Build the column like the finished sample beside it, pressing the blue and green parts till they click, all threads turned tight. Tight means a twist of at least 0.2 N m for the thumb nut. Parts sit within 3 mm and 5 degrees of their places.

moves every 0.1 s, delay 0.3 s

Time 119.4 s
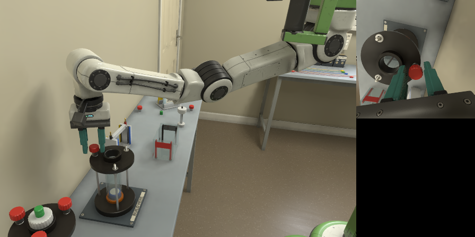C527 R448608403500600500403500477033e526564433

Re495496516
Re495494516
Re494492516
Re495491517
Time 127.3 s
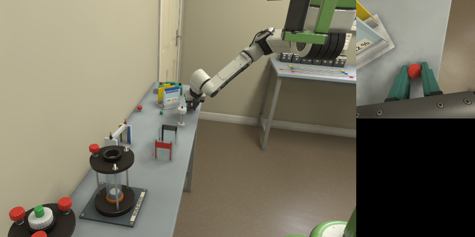C527 R524652572490587548598500520024e602557553

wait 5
R501484493
R502468485
R501458479
R497458476500499499500
R489464469
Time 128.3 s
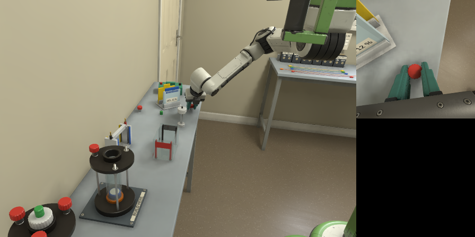C527 R524646569490587548598501520024e603553553

R482471462500499500500
R477477458500499500500
R476478457
R476479456500499500500e463493495
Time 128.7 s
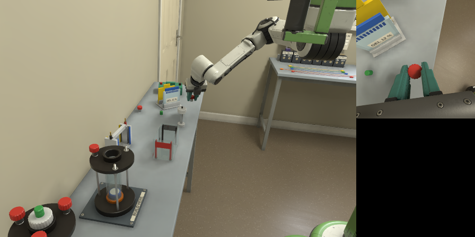C527 R521631556489587548598500521024e600544554

R475479456500498500500
R475479456
R476480456500499500500
R476480456500499500500
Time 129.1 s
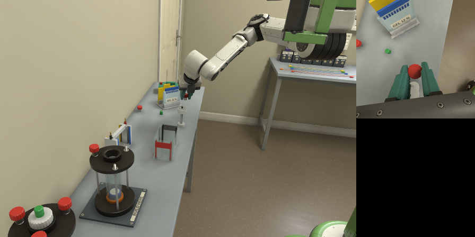C527 R511622538488587548597500523024e587542552

R475479457500498500500
R475479457e459491483
R475479456500499500500
R475479456500499500500
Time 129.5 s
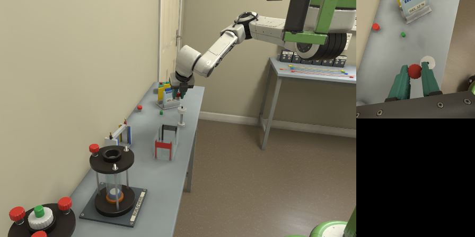C527 R502613519488587548597500525024e571540546

R476479456e460484474
R476480456500499500500e461474472
R476480456500498500500e463478469
R477483454e464479465
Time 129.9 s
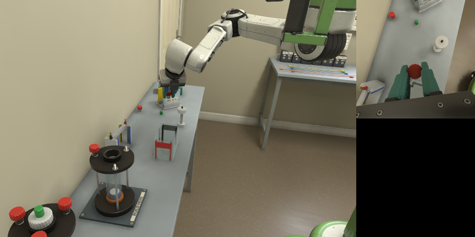C527 R493606502487587548596500526024e558538539

R479486452499499500500e466478462
R480487451500498500500
R483491450
R485496449500499500500
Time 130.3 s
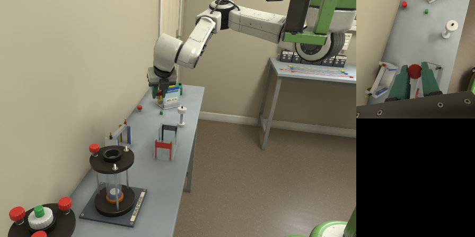C527 R483598480486587548596500528024e539526520

R486498448500499500500e474494456
R487499447500498500500e476488452
R487499447e479492452
R487500448499499501500e481502453
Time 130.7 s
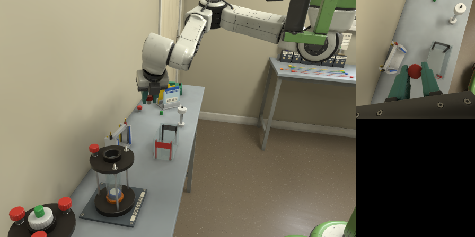C527 R478595458486587548595499530024e528525503

R486500448499499501500e484506454
R487499447500498500500
R487499447500498500500
R487500447
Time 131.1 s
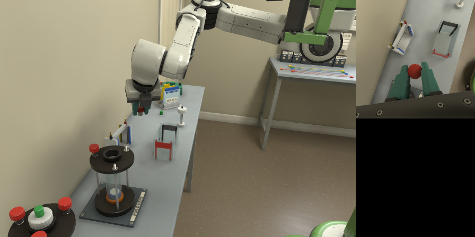C527 R473595436484587547595500531024e521524482

R487500448500498501500e495507447
R487499448e498507444
R487499449e502510444
R489502454500499500500e505512446
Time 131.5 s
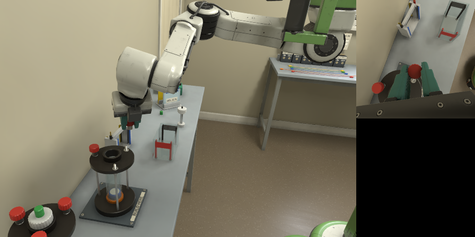C527 R468595413484587547594500533024e518528460

R490505462e508511453
R494513475
R496518487500499501500
R498513496
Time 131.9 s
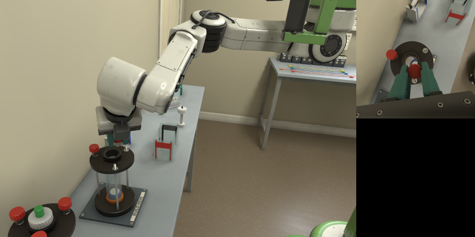C527 R464596394483587547594499535024e521533437

R500505499499499500500
hold
hold
hold
